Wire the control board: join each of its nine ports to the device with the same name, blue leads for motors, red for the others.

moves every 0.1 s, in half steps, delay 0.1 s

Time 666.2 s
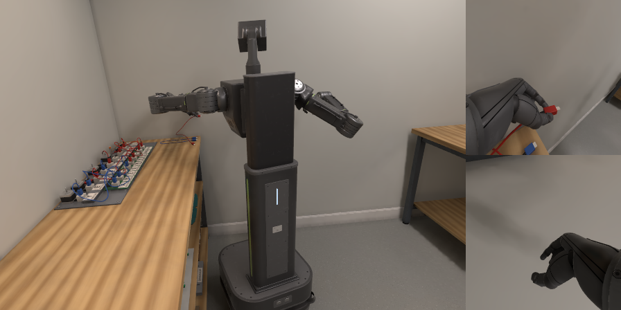C521 R614596675533568566417488554017t513519604i513560605m505536562r492534555l482533550e631589566 L437591684566573485479499402003t513472604i513450605m506462553r492466548l482466544e405555594

L425494477506494539500
L417496476505494543500
L415496476503494545500
L415496478502494547500e487464471
L416496478502494547500e488462472
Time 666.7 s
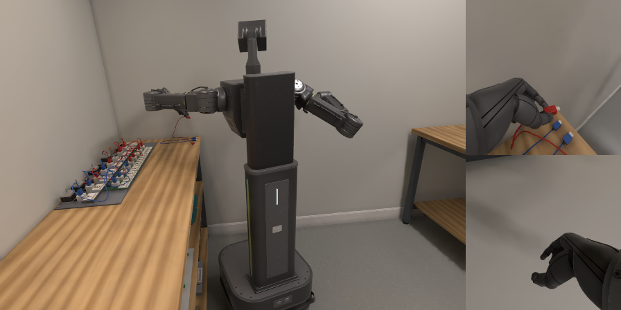C521 R614596675533568566417488554017t513519604i513560605m505536562r492534555l482533550e631589566 L419591679542590490484496401003t513472604i513450605m506462553r492466548l482466544e401548587

L415494478505494545500
L417496476505494545500
L415496476505492545500
L417496476504492547500
L417498476504492547500
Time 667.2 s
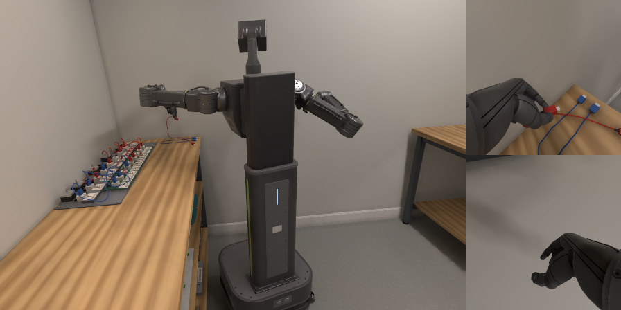C521 R614596675533568566417488554017t513519604i513560605m505536562r492534555l482533550e631589566 L403591676515599494489495401003t513472604i513450605m506462553r492466548l482466544e399544582

L416498478505494545500
L416500478505494545500
L415500478505494545500e493486479
L411502475504494547500
L405504474504494547500
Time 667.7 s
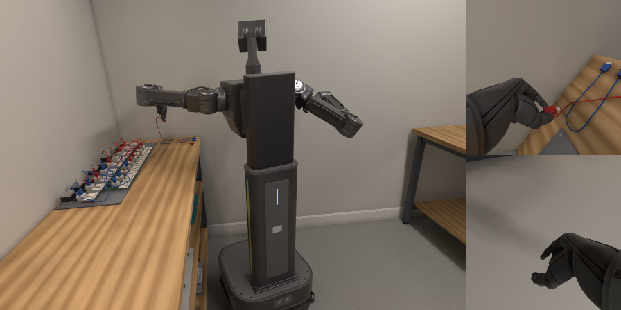C521 R614596675533568566417488554017t513519604i513560605m505536562r492534555l482533550e631589566 L385591672484599497495496400003t513472604i513450605m506462553r492466548l482466544e397542577

L397512473505492545500
L389518471505492545500
L379524470505492545500
L372528466505494545500
L368532466503494543500e499516496
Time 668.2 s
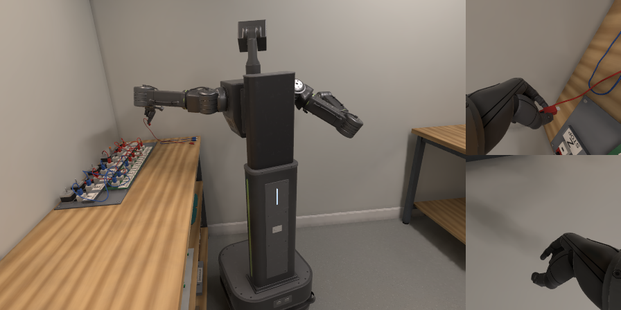C521 R614596675533568566417488554017t513519604i513560605m505536562r492534555l482533550e631589566 L363594667455589498501499400003t513472604i513450605m506462553r492466548l482466544e395542572

L368536466503494543500
L373540469503494541500
L387546471504494537500
L415554478504496527500
L444560483501498518500
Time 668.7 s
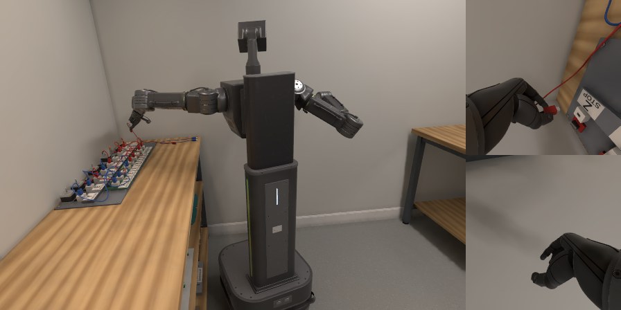C521 R614596675533568566417488554017t513519604i513560605m505536562r492534555l482533550e631589566 L335602660431573498506502400003t513472604i513450605m506462553r492466548l482466544e395548574

L471562491
L488556496
L496540497
L500524498
L500510498502498500500
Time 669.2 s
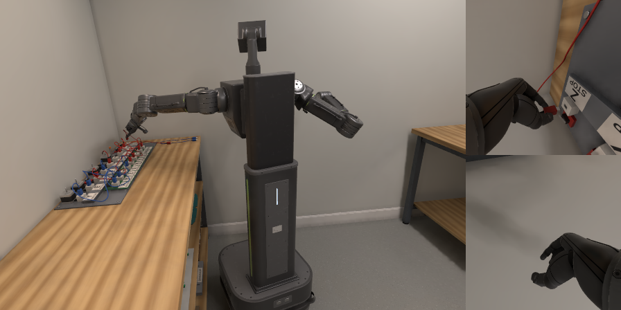C521 R614596675533568566417488554017t513519604i513560605m505536562r492534555l482533550e631589566 L331612659428570497506502400003t513472604i513450605m506462553r492466548l482466544e396554577

hold
L502500498
hold
hold
hold
hold
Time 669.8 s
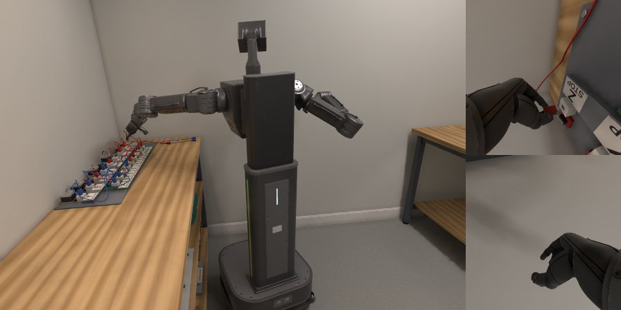C521 R614596675533568566417488554017t513519604i513560605m505536562r492534555l482533550e631589566 L331613659428570497506503400003t513472604i513450605m506462553r492466548l482466544e397555577

hold
L502498498
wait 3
L502500500
L502504500502500498500
L502506500
L502506498
hold
hold
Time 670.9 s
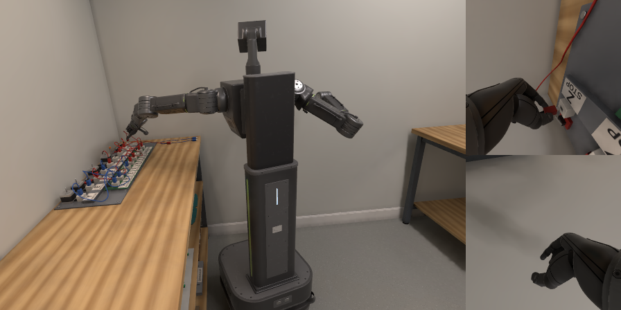C521 R614596675533568566417488554017t513519604i513560605m505536562r492534555l482533550e631589566 L331614660429570498507503400003t513472604i513450605m506462553r492466548l482466544e397555577

Lt502489497r500499499l500499499
hold
hold
L500500498502500500500
L500500498504498501500
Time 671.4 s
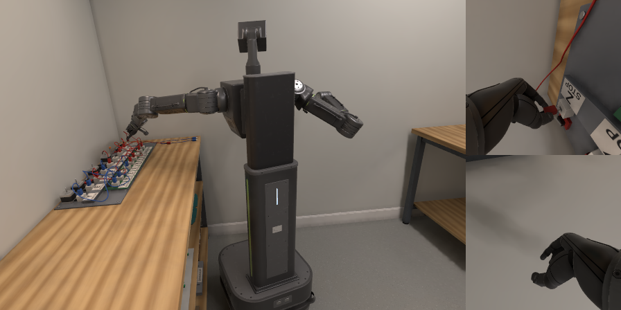C521 R614596675533568566417488554017t513519604i513560605m505536562r492534555l482533550e631589566 L332614660429570498506504400003t513472604i513450606m506462553r492465547l482465543e397555577

L501502496
hold
L500504498
hold
L502502498500506500500
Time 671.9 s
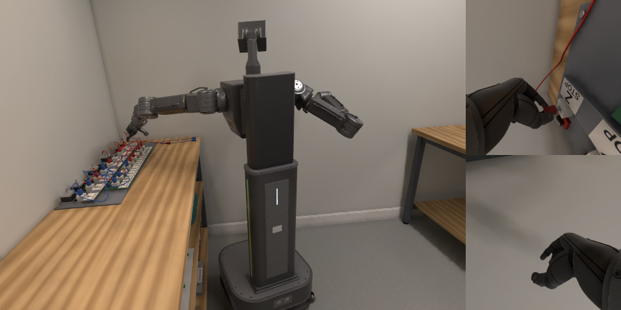C521 R614596675533568566417488554017t513519604i513560605m505536562r492534555l482533550e631589566 L331615659429570498507505400003t513472604i513450606m506462553r492465547l482465543e397556576

L502502498500510500500
L500502498500504500500
L500504498500494500500
L500502500500486500500
L500502500500482500500
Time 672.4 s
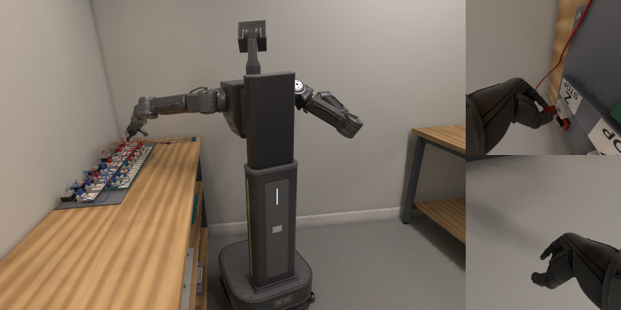C521 R614596675533568566417488554017t513519604i513560605m505536562r492534555l482533550e631589566 L332615659429570499506505400003t513472604i513450606m506462553r492465547l482465543e397557577

L500502500500490500500
L498502498500500500500
L499502496500506500500
L499502496
hold
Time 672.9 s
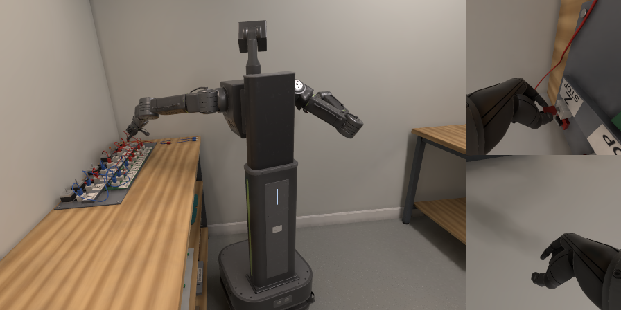C521 R614596675533568566417488554017t513519604i513560605m505536562r492534555l482533550e631589566 L332615660429570497510505401003t513472604i513450606m506462553r492465547l482465543e397557577

hold
L498502498500502498500t502486495i502513495r499499500
Lt504476489i505523489m500500501r500499501l500500501
L499504496503500496500t506468483i507531482
L499506496504498499500i507531481
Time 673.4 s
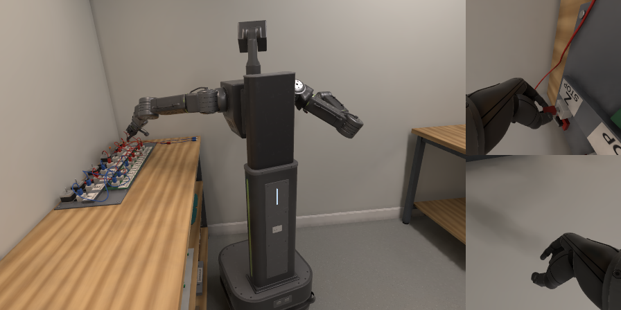C521 R614596675533568566417488554017t513519604i513560605m505536562r492534555l482533550e631589566 L332616660429571498508505400002t512471604i513451605m506462553r492464547l482465543e397557577

L499506496504494499500t506468483i507532481m500500499r500500499
L499508496506494499500l500500499
L499508496506492499500
L497510495506494499500
hold
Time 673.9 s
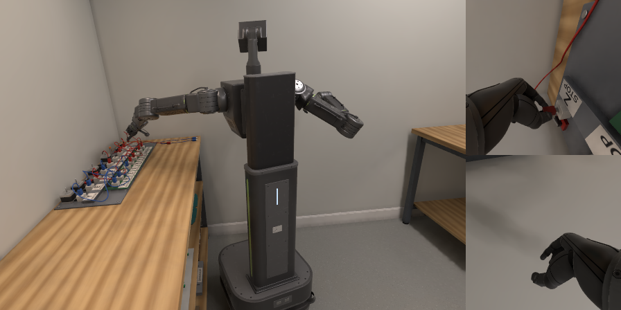C521 R614596675533568566417488554017t513519604i513560605m505536562r492534555l482533550e631589566 L332616659430571499511509401001t512470604i513451605m506462553r492464547l481465543e397558576

hold
hold
hold
L496508497500498500500
L496508497502496500500
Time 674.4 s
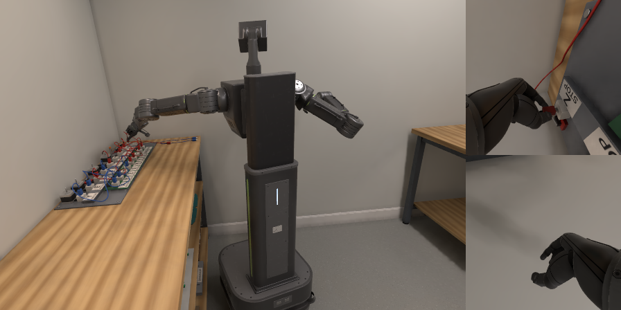C521 R614596675533568566417488554017t513519604i513560605m505536562r492534555l482533550e631589566 L332616659430571499512511401001t511470604i513451605m506462553r492464547l481465543e397558576

L496510497502494498500
hold
L496512497502496498500
L497514495
L497516495504496501500
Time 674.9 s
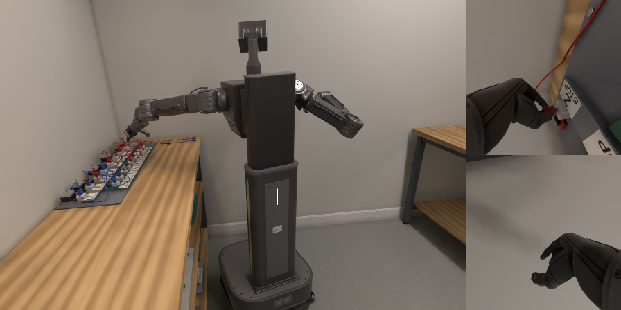C521 R614596675533568566417488554017t513519604i513560605m505536562r492534555l482533550e631589566 L332616659430571498515512402001t511470604i513451605m506462553r492464547l481465543e397559576

L497516495t509468482
L497518495502496498500
L495518495502496498500
L495518495
L494520497t510469483
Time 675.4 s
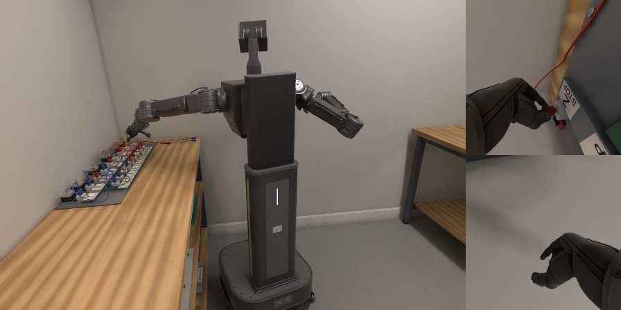C521 R615596675533568566417488554017t513519604i513560605m505536562r492534555l482533550e631589566 L332617659430571498517515403001t510469603i513450605m506462553r492464547l481465543e397560576

hold
hold
hold
hold
L493518495498502498500t507470484i507533480
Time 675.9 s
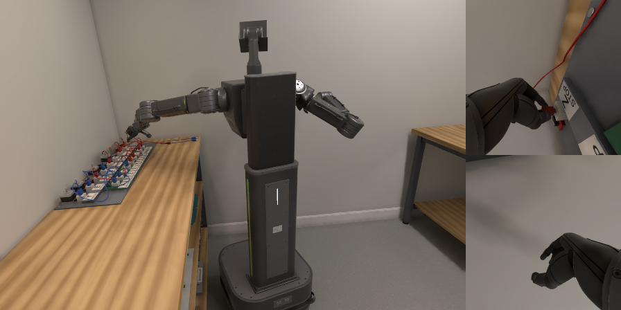C521 R615596675533568566417488554017t513519604i513560605m505536562r492534555l482533550e631589566 L332617659430571499518515403001t510469603i513450605m506462553r492464547l481465543e397561576

L493518495501502496500
L491518494
L491518492
L491520492500498498500
L491520492502496498500
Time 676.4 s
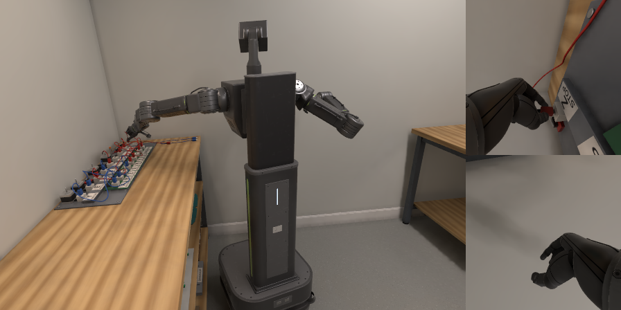C521 R615596675533568566417488554017t513519604i513560605m505536562r492534555l482533550e631589566 L332618659431572500517516403000t506468602i513449606m506462553r492464547l481465543e397561576

L491520492
hold
hold
hold
Lt516473486
Lt517473486
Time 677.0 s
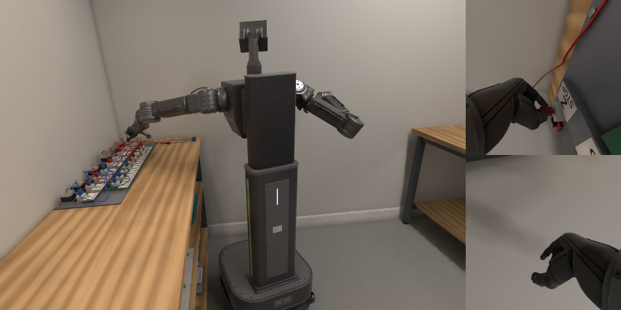C521 R615596675533568566417488554017t513519604i513560605m505536562r492534555l482533550e631589566 L332618659431572500518518403000t505467602i513449606m506462553r492464547l481465543e397562576

hold
L493518493t516473486
Lt516473486
hold
hold
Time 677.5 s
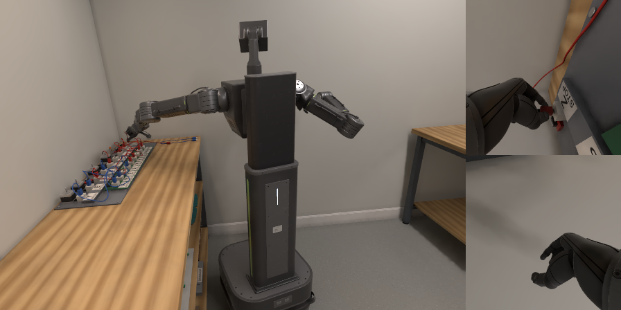C521 R615596675533568566417488554017t513519604i513560605m505536562r492534555l482533550e631589566 L332618659431572500518518403000t507468602i513449606m506462553r492464547l481465543e397562576

hold
hold
L495516495506498503500
L495518493511496506500
hold
hold
